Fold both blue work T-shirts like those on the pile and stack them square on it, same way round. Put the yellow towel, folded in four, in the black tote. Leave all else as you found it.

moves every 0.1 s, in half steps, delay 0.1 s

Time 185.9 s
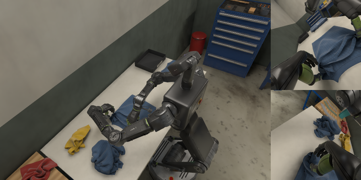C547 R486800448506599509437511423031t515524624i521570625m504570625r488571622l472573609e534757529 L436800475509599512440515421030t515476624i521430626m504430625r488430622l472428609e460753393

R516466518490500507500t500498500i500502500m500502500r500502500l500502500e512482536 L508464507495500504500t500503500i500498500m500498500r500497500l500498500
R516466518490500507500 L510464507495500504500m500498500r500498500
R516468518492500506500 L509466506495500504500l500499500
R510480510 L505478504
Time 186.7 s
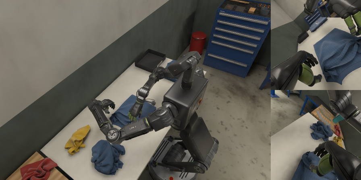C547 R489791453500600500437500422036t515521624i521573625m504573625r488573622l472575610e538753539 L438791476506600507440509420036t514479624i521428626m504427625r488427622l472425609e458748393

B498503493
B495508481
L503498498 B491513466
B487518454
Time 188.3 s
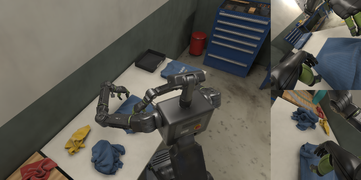C547 R495791460500600501405500469036t515521624i521573625m504573625r488573622l472575610e582754506 L464791507509600503407509465036t515479624i521428626m504427625r488427622l472425609e437748427

hold
hold
hold
hold
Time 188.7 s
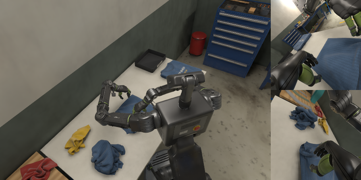C547 R495791461500600500404500471036t515521624i521573625m504573625r488573622l472575610e584754505 L465791509509600503406509467036t515479624i521428626m504427625r488427622l472425609e436748429

R509498506500516500500 L504496502498496501500i500499500
R519498516500530500500t500499500 L509496508496492505500l500499500
R524498519501536502500 L512498513496492505500
R524496519501538502500m500501500 L512498513496492505500m500499500r500499500
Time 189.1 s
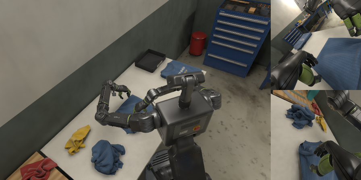C547 R497791463501600500402501481036t515521624i521573625m504573625r488573622l472575610e586754505 L466791510507600502407507464037t514479624i521427626m504427625r488427622l472425609e437748429

R523496518500538500500 L508498511496492505500
R522498516500536500500i500501500r500501500l500501500 L508496511496492505500t500501500
R521498515500536500500 L510496510495492504500
R523498518500536500500 L510498510495492504500i500499500l500499500
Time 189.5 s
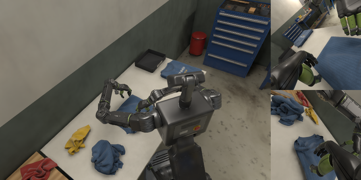C547 R501791467500600500400500509037t514521624i521573625m504573625r488573622l472575610e589757505 L467791512504600499409503459037t514479624i521427626m504426625r488426622l472424609e438747432

R523498518500536500500 L508498511496490505500
R523498518500536500500t501499500m500501500 L510498513496490505500
R522498516502536499500 L511496512496492505500
R523498518502536499500i500501500r500501500l500501500 L510496510496492505500t501501500m500499500r500499500
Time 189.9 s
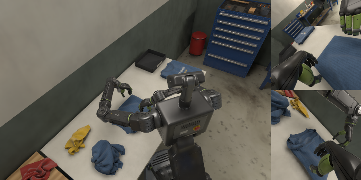C547 R506791471500600500407500536038t515520624i521574625m504574625r488574622l472576610e591760504 L468791515501600496412499453039t514480624i521426626m504426625r488426622l472424610e439747435

R522498516500536500500 L508498511496492505500
R523498518500538500500t500499500e498504497 L510498510496492505500l500499500
R523498518502538499500 L511498512496492505500
R522498516502536499500 L510496513496492505500t500501500i500499500
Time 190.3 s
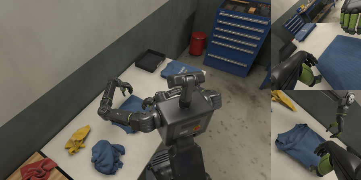C547 R510791475500600499420500560040t515520624i521574625m504574625r487575622l472577610e591762503 L470791518498600492415494448040t515480624i521426626m504426625r487425622l472423610e440746437

R522500516500534500500 L508498511495490504500
R522498516500536500500m500501500l500501500e493496500 L510498510495490504500m500499500r500499500
R523498518500536500500e492480509 L510498510496492505500
R521498519500536500500t500499500i500501500r500501500e493478510 L508498511495492506500l500499500
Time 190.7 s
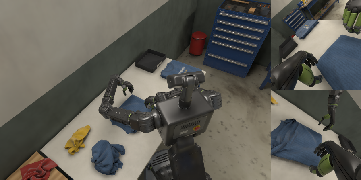C547 R515791479500600499439501580040t515519624i521575625m504575625r487575622l472577610e590763502 L471791520495599488419490442041t515481624i521425626m504425625r487425622l472423610e442745441

R518502521496536501500e498480511 L511500512494492505500
R513506520491534504500e503482510 L513504510494494505500t500501500i500499500
R513508520488534504500e510488510 L513506510494494505500
R513506520486534505500t500499500i500501500m500501500r500501500l500501500e513488510 L514506509494494505500m500499500r500499500
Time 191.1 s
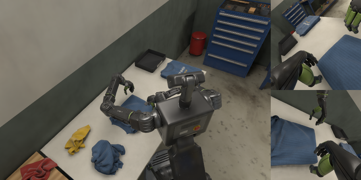C547 R518792483498600496463503593042t515518624i521575625m504575625r487576622l472578610e590759504 L473792523492598484423484439042t515481624i521425626m504425625r487424622l472422610e444744445

R513506520488534507500e513486510 L514506509494494505500
R511506522488534507500e513486510 L514506509494494505500t500501500l500499500
R511506522488532504500e512486509 L513506510494492505500
R513506520488532504500t500499500l500501500e513486510 L513506510494492505500i500499500r500499500
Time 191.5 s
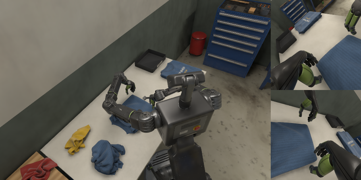C547 R520794488492599487487512598043t515518624i521576625m504576625r487577622l472578610e592756506 L475793525490597478426478436043t515482624i521424626m504424625r487423622l472422610e447744449

R513508520486534505500e516484511 L513506510494494505500
R513508520486534505500i500501500m500501500r500501500e516484511 L513506510494494505500t500501500m500499500l500499500
R513506520488534507500e517484510 L513504510494494505500
R514506519488534507500t500499500e516486508 L514508509492494503500i500499500
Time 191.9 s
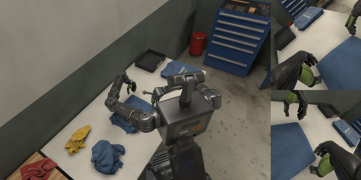C547 R522795493484597480511521597044t515517624i521576625m504576625r487577622l472579610e595753508 L477795528488595472431472433044t515483624i521423626m504423625r487423622l472421610e451743453

R513506520489534506500e517484510 L514508509492494503500
R513508520488534504500r500501500l500501500e516486508 L513506510494494505500t500501500r500499500
R513508520486534505500e517498503 L513506510494492505500
R511506519488530507500e517508500 L512506509494494505500
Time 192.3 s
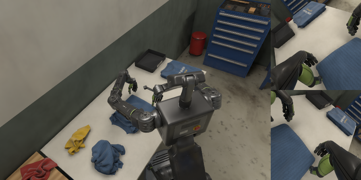C547 R524797497475594477534531589046t515516624i521577625m504577625r487578622l472579610e598750510 L480797530487593466434467432046t515483624i521423626m504423625r487422622l472420610e455743458

R508502511492518503500 L508502504495496504500
hold
R500498497500502500500
L500498497
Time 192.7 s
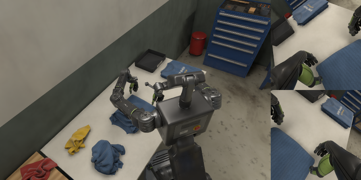C547 R525798500469592475546537581046t515516624i521577625m504577625r487578622l472580610e601751510 L481798531487592463438463431046t515484624i521423626m504423625r487422622l472420610e458743460

hold
Ri500501500m500501500 L502500499m500499500l501499500
R500506497 L504508499
R498514497t500499500 L508514497500502500500i500499500
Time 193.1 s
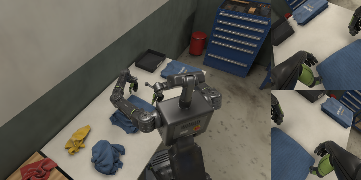C547 R525798500469592475546537580046t515516624i521577625m504577625r487578622l472580610e600751510 L481798531487592463438463431047t515484624i521423626m504423625r487422622l472420610e458743460

R498518497501502502500 L508518497
R498518497r500501500l500501500 L508518497t500501500r500499500
R498518497500502500500 L508518497
R496516495500502500500 L508518497501502502500
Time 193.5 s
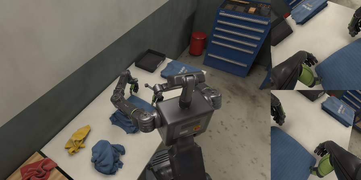C547 R524802499468592476547537580047t515516624i521578625m504578625r487578622l472580610e600753509 L482802531486592463437463432047t515484624i521422626m504422625r487422622l473419610e459745461

R496516495 L508518497
R498518497501502502500 L508518497
R500520500 L504520499
R502520499 L502520499
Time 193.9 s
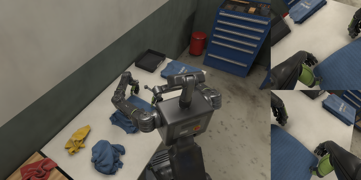C547 R523806499468592476548537580047t515516624i521578625m504578625r487579622l472581610e599756508 L483807531485592463437463432048t515485624i521422626m504422625r487421622l473419610e460747461

R502520499 L500520497
R502520499 L502520496
R502520499 L503520498
R502520499 L502518499
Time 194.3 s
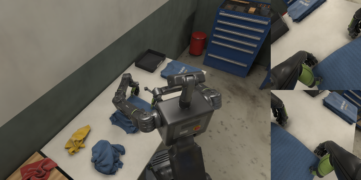C547 R523811499468592477548537579047t515516624i521578625m504578625r487579622l472581610e600758507 L483812531485592463437463432048t515485624i521422626m504422625r487421622l473419610e461749461

L502510499
hold
R502498499
hold
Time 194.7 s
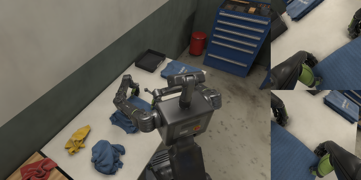C547 R523814499468592477548537579047t515516624i521578625m504578625r487579622l472581610e600759506 L483815531485592463437463432048t515485624i521422626m504422625r487421622l473419610e463750461

Rt500501500m500499500r500495500l500496500 L500498497t500499500i500501500m500501500r500505500l500504500
R500498497i500499500r500499500l500499500 L499498496r500501500l500501500
R499500496502502499500i499500500r500496500l500496500 L498498494r500504500l500504500
R498500494t501506500i500497500m500498500r500496500l500496500 L500498493t501494500i500503500m500502500r500504500l500504500
R497500492t500503500i500497500m500497500r500498500l501498500 L500498493t500497500m500503500r500502500l500501500
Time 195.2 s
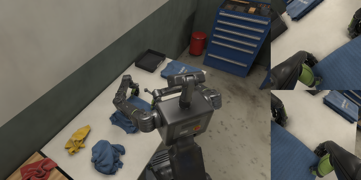C547 R522815499468592477549536579046t515516624i521578625m504577625r487576622l472578610e599760506 L483815531485592463437463432046t515484624i521423626m504423625r487424622l473422610e462750460

Rt500505500m500498500r500496500l501497500 L498498494t500495500i500504500r500504500l500504500
R498500494t500501500i500497500m500497500r500500499l500500499 L498498494t501488498i500507499m501504499r500504500l500504500
R496500495t500506500i500497500r500496500l500496500 L500498493t501481496i500511498m501506498r500505500l500505500
R496500495499500498500t501513498i500493499m500496499l500496500 L500498493t501483496i500510498m500507499r500504500l500504500
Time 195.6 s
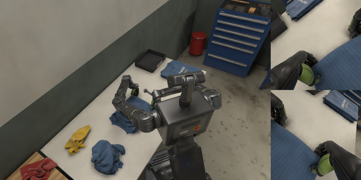C547 R522815498468592477549536579038t515521624i521574625m504574625r487573621l473575609e598760506 L482815530485592463437463432032t516475623i521429625m504427625r487429622l473427610e461751459

Rt501519496i500491499m501495499r500496500l500496500 L498500494t501488497i499508498m500506499r500504500l500504500
R500500497t501516496i500491499m501494499r500496500l500496500 Li499506499m500505500r500505500l500505500
Rt501511497i500492499m500494499r500495500l500496500 L503500498t500495499i500505499m500504499r500505500l500505500
R502502499t501507498i500494498m500495499r500495500l500495500 L503500498t500495499i500505500m500504500
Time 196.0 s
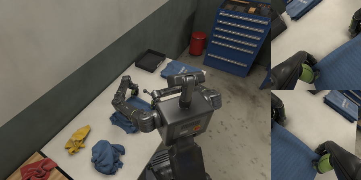C547 R521815497469592477549536579014t516538621i521565624m504568624r487568622l472570609e597760505 L482815529486592463437463432011t516462621i520437624m504434624r487435622l473433610e460751459

Rt500506499i500494499m500495500r500495500l500496500e501494502 L503502498t500494499i500505499m500503500r500503500l500503500e504494505
R502502499t500506499m500496500r500496500l500496500 Lt500494498i500505499m500503500r500503500l500503500
Rt500506498i499495499r500497500 L502500499502500499500t500493498i500506498m500504499r500503500l500503500
R502502499t500508497i499494498m500496499r500496500l500497500 Lr500503500l500503500
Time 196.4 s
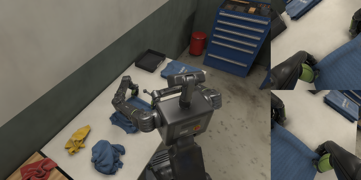C547 R521816497469592477549537579008t516540621i521562624m504563624r487563622l472564609e597760505 L482816529486592463437463432008t516461621i521439624m504437624r487438622l472437610e460750459

Rl500497500 Lt500493498i500506499
Ri500494499 Lm500503500
Lt500492498i500507499r500501500
Rm500497500 Lt500491497m500504499r500502500l500501500
Rt500509497i500494498r500498499l500499500 Li499508498m500504499r500503500l500502500
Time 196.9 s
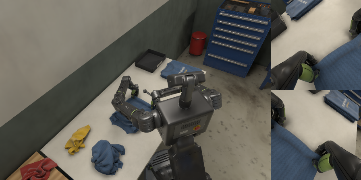C547 R521816497469592477549537579006t516540621i521561624m504561624r487560622l472561609e597760505 L482816529486592464436464432007t516461622i521440625m504439624r487441622l472439610e460751459

Ri500493498m500496499 Lt500490497m500505499
Rr500497500l500498500 L503500498i499508497l500502500
Rt500510497 Lt501489496i500508497r500502499
R503500500 Li500509497m500504498l500502500
hold
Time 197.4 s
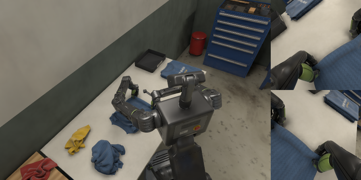C547 R521816497469592477549537579005t517540622i521560624m504560624r487559622l472559609e597760505 L482816529486592464436464432006t516461622i521440625m504440625r487443622l472442610e460751459

Ri499492498m500496499r500498499
Rt500511496l500499500
Lt500489496
Ri500492497m500496499r501498500 Lm501504499r500501500
hold
Rl500499500
Rt500512496 Lt500488496m500505498
R502496499i500492498 L500496497r500502500
R502484499 L496482495i499510497
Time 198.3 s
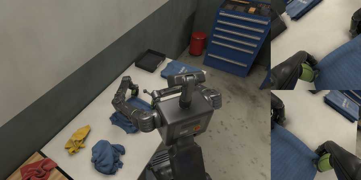C547 R521816498469592477549537579005t516540622i521560625m504559625r488557622l472557609e597760505 L483816529486592464436463432005t516461622i521440625m504441625r487444622l472443610e460751459

R503470498503498500500i500491497m501496498r500498499 L492468493500498497500
R502462496504496499500t500513495m501495498 L491460492502498496500l500501500
R502460496504496499500i499490497r500498499l500499500 L490460490503496498500i500510497
R501460494505496496500 L493460488505496496500
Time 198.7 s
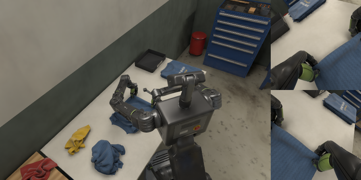C547 R521810497469593478548535581004t517540623i521560625m504559625r488556622l472557609e597758506 L481810528488593464437465431005t516461623i520441625m504441625r487445622l472444610e457749457

R498460494505496496500 L493460488505496496500
R496462491505498496500r500498500e482474509 L493460488505496496500t501487495m500505498
R497462490505498496500e480462513 L496460488505496496500
R498460491506498495500e481454514 L496460488505496496500
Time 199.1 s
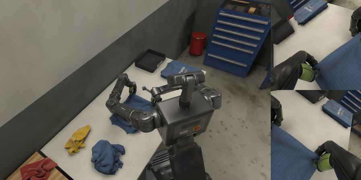C547 R521802496472594481547531583004t517540623i520560625m505558625r488556622l472556609e594754508 L479802525491594468438469428005t516461623i521441625m504441625r487445622l472444610e451747452

R498460491505498496500e480448513 L495458486505496496500
R498462491505498496500e481446511 L493460488505498496500
R500462493505498496500e483444510 L493460488505498496500r501501500
R497460492506498498500e480444507 L496460488505496496500
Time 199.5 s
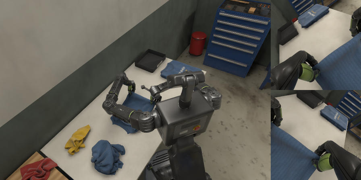C547 R520794495475596484546526585004t517540623i520560625m505558625r487555622l472556609e589743510 L478794523495596471439474425005t516461623i521441625m504441625r487445622l472444610e446744448

R498460491508498497500e482442506 L495460486505494496500
R502458496506496495500e486436505 L497458485506492495500
R507456500506492495500e492436503 L498456484508490494500
R510456503509490496500e497438502 L501456484508488494500
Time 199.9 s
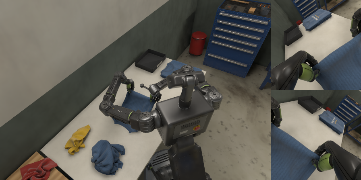C547 R519786494478597489545521587004t517540623i520560625m505558625r487555622l472556609e585730511 L476786520499597476442480421005t516461622i521441625m504441625r488446622l472444610e442742443

R510456503509490496500t500513495e496442498 L501454484508488494500
R510456503509490496500e498444497 L501454484509488496500e481488474
R510454500509490496500e498442494 L500456483509488496500
R508452501509492496500e501446494 L499452486509488496500
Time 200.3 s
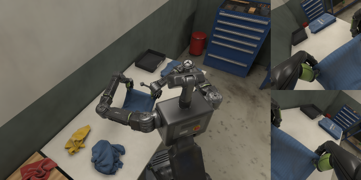C547 R521777495481598494538513591004t517540623i520560625m505558625r487555622l472556609e585717511 L476777518505598482449487415005t516460622i521441625m504441625r488446622l472444610e438740437

R510458500509492496500e501448492 L499458486506488495500
R510456503509490496500e504442489 L499454486508488494500
R510456503509490496500e503446488 L501454484508488494500
R508456501509492496500e505446486 L500454483509488496500
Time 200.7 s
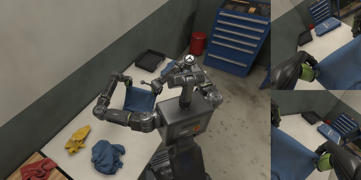C547 R523768496484599500532505594004t517540623i520560625m505558625r487555622l472556609e585705509 L476767515510599489456494410005t516460622i521441626m504441625r488446622l472444610e434737431

R510454503509492496500e508442484 L501456484509488496500
R512458506508490497500e516454488 L503458488508488497500
R514460512507488500500 L507460490508486497500
R513464515507488500500 L511462492509486498500
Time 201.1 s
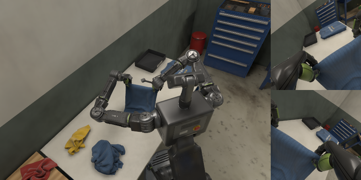C547 R524759497487599505525499597004t517540623i520560626m505558625r487555622l472556609e587693506 L476758512513599497465502406005t516460622i521441626m504441625r488446622l472444610e432734426

R513462515509488498500 L510462493507486500500
R513462515509488498500 L508460491506486498500
R513462515507488500500 L508460491508486497500
R513462515507488500500 L508462491509486498500
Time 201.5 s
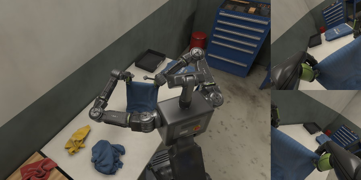C547 R527751501487599510516493598004t517540623i520560626m505558625r487555622l472556609e593689506 L478751511515599503475507403005t516460622i521441626m504441625r488446622l472444610e431732424

R513460515510488500500 L508462491507486500500
R513462515510488500500 L511460492507486500500
R513462515507488500500 L511460492509486498500
R513462515507488500500 L508462491508486497500
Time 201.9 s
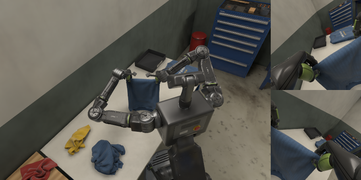C547 R529743505486598515507486599004t517540623i520560626m505558625r488555622l472556609e600685506 L479743510515598511486513402004t515460622i521441625m504441625r488446622l472444610e430730422

R513462515507488500500e534482492 L508462491508486497500
R513462515509488498500 L508462491507484500500
R513462515509488498500 L511462492507484500500
R513464518507486500500 L514462495507484500500
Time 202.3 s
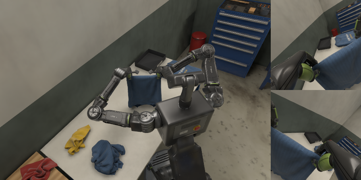C547 R531735509485597519498481598004t518540623i520560626m505558625r488555622l472556609e608682504 L480735509515597518497519402004t515460622i521441625m504441625r488445622l472444610e430727422

R513466525507486502500 L516464495508484501500i499510496
R513466528507484502500 L518466497508484501500
R512466526507484502500 L518466497506482501500
R512464526507484502500 L518464497506482501500e508474521
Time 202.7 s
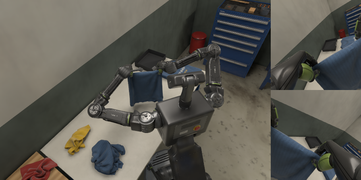C547 R533728514482596522487476596004t518540623i520560626m505558625r488555622l472556609e616682504 L483728508512596526509525404004t515460622i520441625m504441625r488445622l472444610e431724424

R512466526507484502500e540518503 L518466497508482501500
R512466526508484501500 L518466497508482501500
R513466528508484501500 L518466497507482502500
R513466528507486502500 L518466497507482502500
